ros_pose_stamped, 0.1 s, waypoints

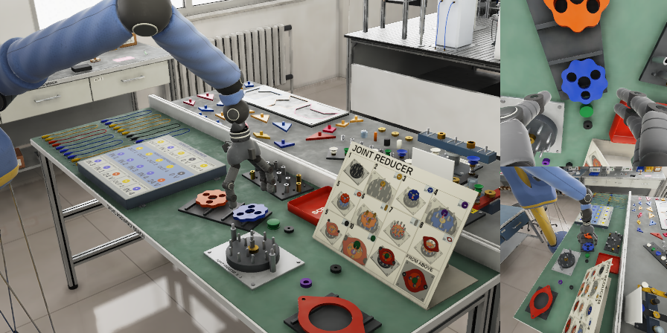R 340 -862 89, -4 -12 -99, 87 -49 3, 115, tips 0 -70 176, 15 68 178, -15 68 178. Base. Camera -1156 -1423 905, 85 32 -41, 32 -94 -6
pose: {position: {x: 0.3398, y: -0.8624, z: 0.0891}, orientation: {x: 0.862, y: 0.502, z: -0.046, w: 0.042}}
gripper: {position: 0.1152}
thumb: {thumb_x: 0.0000, thumb_y: -0.0697, thumb_z: 0.1765}
index: {index_x: 0.0152, index_y: 0.0679, index_z: 0.1781}
middle: {middle_x: -0.0152, middle_y: 0.0682, middle_z: 0.1781}
base: {forward: 0.0000, left: 0.0000, turn_left: 0.000}

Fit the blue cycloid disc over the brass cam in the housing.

pose: {position: {x: 0.3436, y: -0.8612, z: 0.0671}, orientation: {x: 0.863, y: 0.502, z: -0.044, w: 0.044}}
gripper: {position: 0.1150}
thumb: {thumb_x: 0.0000, thumb_y: -0.0696, thumb_z: 0.1763}
index: {index_x: 0.0152, index_y: 0.0676, index_z: 0.1777}
middle: {middle_x: -0.0152, middle_y: 0.0672, middle_z: 0.1775}
base: {forward: 0.0001, left: 0.0000, turn_left: 0.001}
